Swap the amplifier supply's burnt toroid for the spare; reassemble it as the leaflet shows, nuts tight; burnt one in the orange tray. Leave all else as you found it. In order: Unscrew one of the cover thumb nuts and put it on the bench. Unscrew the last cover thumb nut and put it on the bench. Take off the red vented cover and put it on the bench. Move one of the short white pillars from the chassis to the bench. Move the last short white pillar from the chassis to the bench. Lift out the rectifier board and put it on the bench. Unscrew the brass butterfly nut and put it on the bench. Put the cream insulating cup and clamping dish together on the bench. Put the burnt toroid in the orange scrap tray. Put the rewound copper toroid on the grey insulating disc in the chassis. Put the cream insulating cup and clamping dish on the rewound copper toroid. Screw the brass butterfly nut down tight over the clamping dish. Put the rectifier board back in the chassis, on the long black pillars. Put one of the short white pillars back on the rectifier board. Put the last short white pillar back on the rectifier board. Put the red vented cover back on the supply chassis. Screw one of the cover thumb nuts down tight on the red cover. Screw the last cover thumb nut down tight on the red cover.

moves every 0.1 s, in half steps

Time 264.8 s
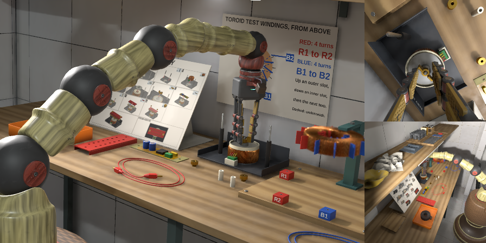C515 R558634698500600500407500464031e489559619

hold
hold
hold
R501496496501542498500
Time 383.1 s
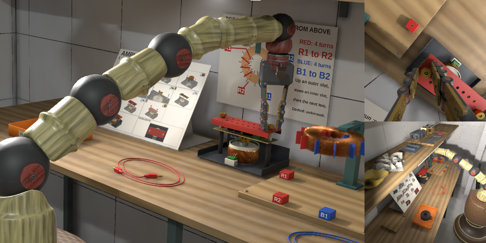C515 R575619683500600500401500486029e498562612

R495498496500382500500
R496496499500382500500
R497496497500382500500
R495498496500382500500
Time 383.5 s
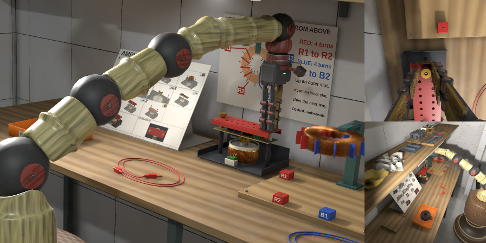C515 R575619684500600500444500417029e498562613

R495498496500382500500
R495496496500382500500
R497496497500386500481
R497498497500412500500
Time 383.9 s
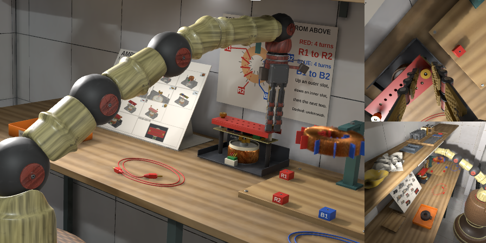C515 R575619684500600500521500402029e498562612

R495498496500444500500
R495498496500474500500
hold
hold
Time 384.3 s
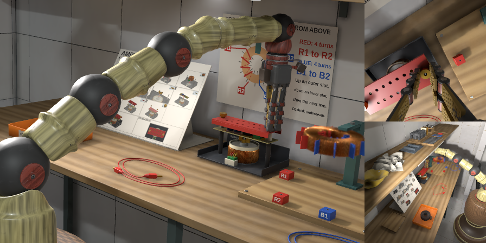C515 R575619683500600500537500407019e497561612

R497496497500500500500
hold
hold
R497496497500546500500
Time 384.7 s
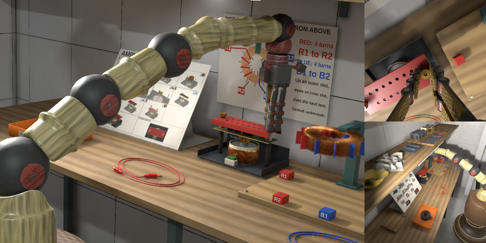C515 R575619683500600500536500407019e498562612

R497496497500594500500
R497496497501618498500
R497496497501618498500
R497496497500618500500
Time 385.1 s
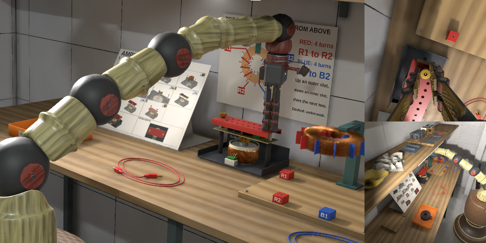C515 R575619683500600500457500410019e498562612

R497496497500618500500
R497496497500620500500
R497496497500620497500
R497496497500618497500
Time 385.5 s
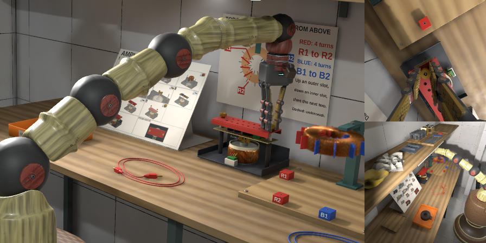C515 R575619683500600499404500472019e498562613

R497496497501618498500
R497496497501618498500
R497496497501618498500
R497496497501618498500
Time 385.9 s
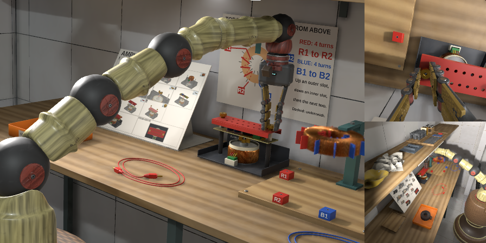C515 R575619683500600500415500552019e498562612

R497496497501620498500
R497496497500620497500
R497496497500618497500
R497496497501618498500
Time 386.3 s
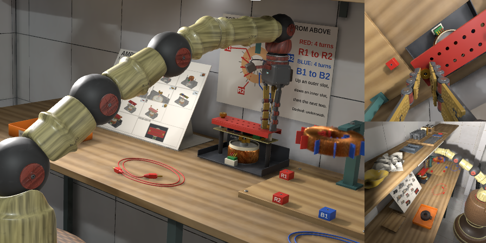C515 R575619683500600500482500598019e498562612

R497496497501618498500
R497496497501620498500
R497496497500620500500
R497496497500620500500
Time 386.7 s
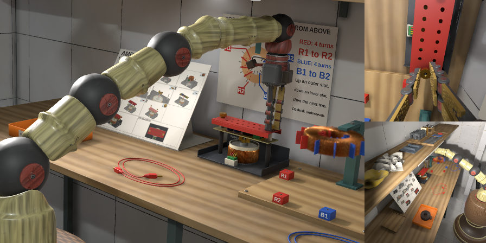C515 R575619683500600500560500580019e497561612

R497496497500620500500
R498496496500620497500
R498496496500622497500
R497496497501622498500
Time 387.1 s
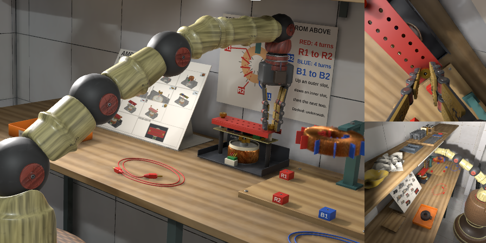C515 R575619683500600500598500519019e497561612

R497496497500616500500
R497496497500590500500
R495496496500558500500
R495496496501530498500
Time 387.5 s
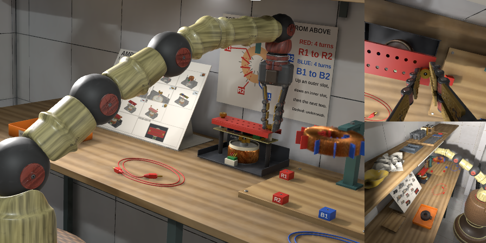C515 R575619683500600500589500455019e497561612

R497496497500512500500
hold
hold
R497496497501500498510
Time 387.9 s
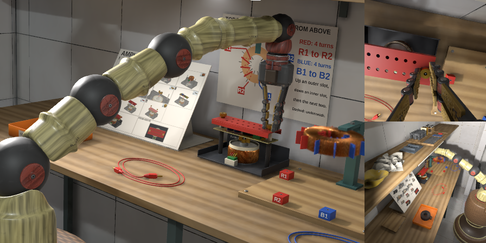C515 R575619683500600500588500453019e498562613

hold
hold
hold
hold
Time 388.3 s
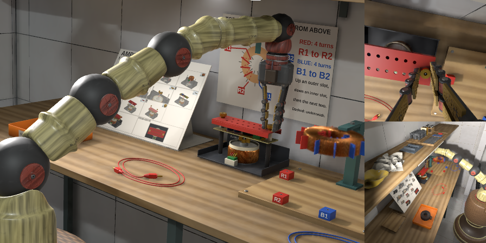C515 R575619684500600500588500453026e497561612

hold
hold
R497490495
R497482495
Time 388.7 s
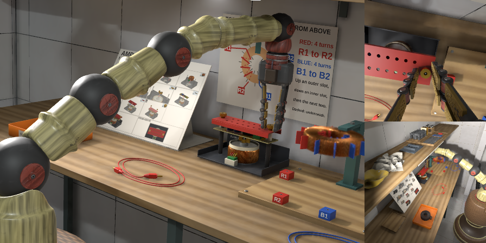C515 R575618683500600500588500453029e497561612

R497468497
R497460497
R495464496
R496476492500500500540
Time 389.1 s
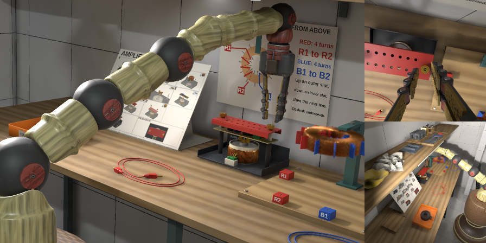C515 R575611684500600500588500453029e499564614

R501490480500496500540
R508500465500492500540
R509510443500486500540
R508516429500482500540
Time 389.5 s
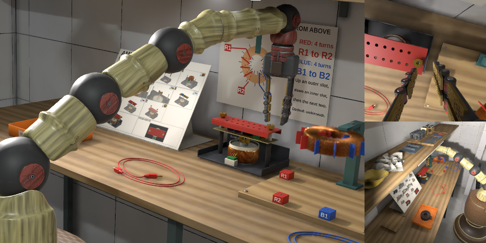C515 R577613676500600500591500460040e498558609

R494524424500480500540
R468534431500478500540
R438536437500476500540
R409520445500474500540
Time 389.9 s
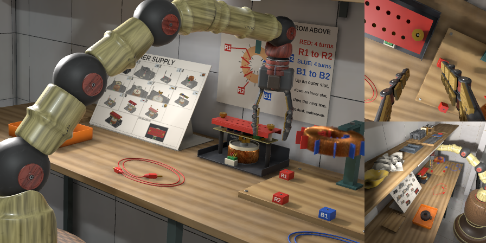C515 R572619664500600500596500473070e489541598

R390502448500470500540
R381488453498468499540
R382480449498468499540
R387476440499468502535
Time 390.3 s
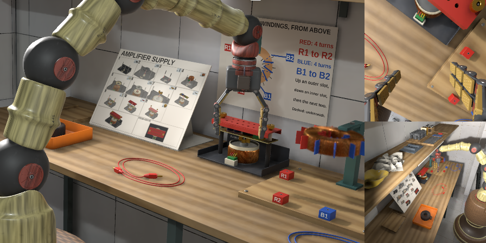C515 R546618652502600500600498497110e470524586

R399476424499468502500
R421478413497470503500
R444480414497474503500
R471484431499482504500
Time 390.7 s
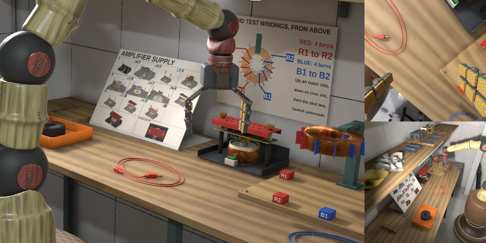C515 R531614636501600501598499517132e454514572

R488490454497488503500
R498494480
R499496494
hold
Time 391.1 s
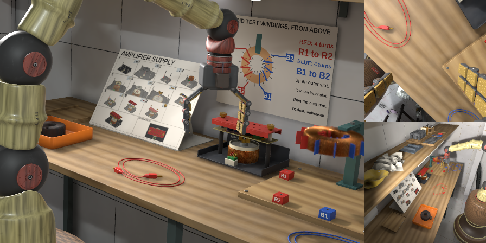C515 R530614632500600499598500521132e452513569

hold
hold
hold
R501496498
hold
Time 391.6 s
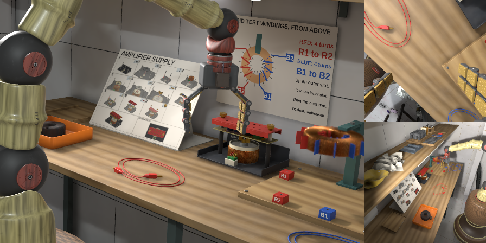C515 R531614632500600499598500521132e452513569

hold
hold
hold
hold
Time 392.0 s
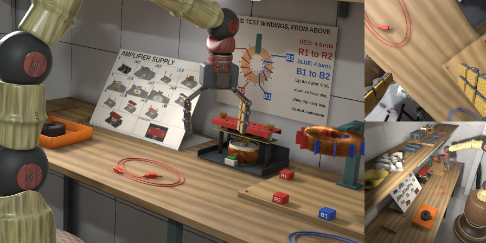C515 R531614632500600499598500521132e452513569

hold
hold
hold
hold
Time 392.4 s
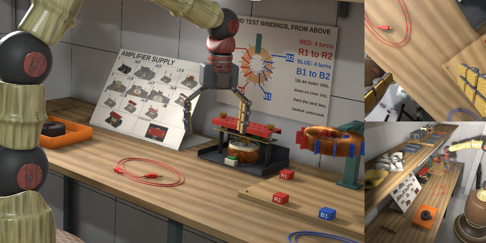C515 R531614632500600499598500521132e452513569

done
